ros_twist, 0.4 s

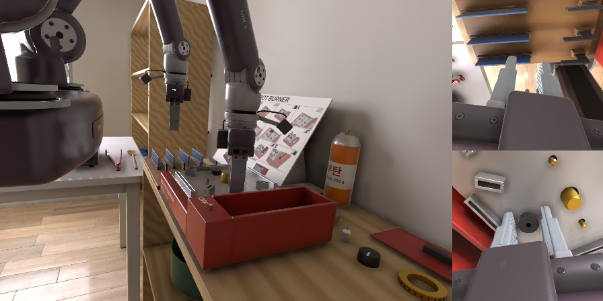R 404 -29 74, 0 0 -100, 38 92 0, 34. L 349 301 151, -1 0 -100, -26 -97 0, 30. Base. Camera 158 -492 262, 41 88 -22, 91 -41 7

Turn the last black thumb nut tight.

right_twist: {linear: {x: 0.001, y: -0.001, z: 0.000}, angular: {x: 0.01, y: 0.00, z: 0.59}}
right_gripper: {position: 0.030}
left_twist: {linear: {x: 0.000, y: 0.000, z: 0.000}, angular: {x: 0.00, y: 0.00, z: 0.00}}
left_gripper: {position: 0.030}
cmd_vel: {linear: {x: 0.000, y: 0.000}, angular: {z: 0.000}}
